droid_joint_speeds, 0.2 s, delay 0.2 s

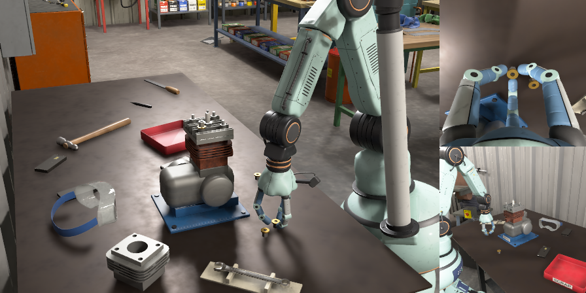R joints -52 7 137 -16 31 -8, 178 249 21, 0 -1 -100, 28 96 -1, 22, tips 0 -20 146, 17 9 147, -16 9 146. Torso joints 207. Base. Camera -63 1305 711, 32 -85 -41, -94 -35 0

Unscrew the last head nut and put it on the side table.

[0.00, 0.00, 0.00, 0.00, 0.00, 0.00, 0.80, 0.000, 0.000, 0.000, -0.001, 0.006, 0.000, 0.000, 0.000, 0.000, 0.000, 0.000, 0.000, 0.00]
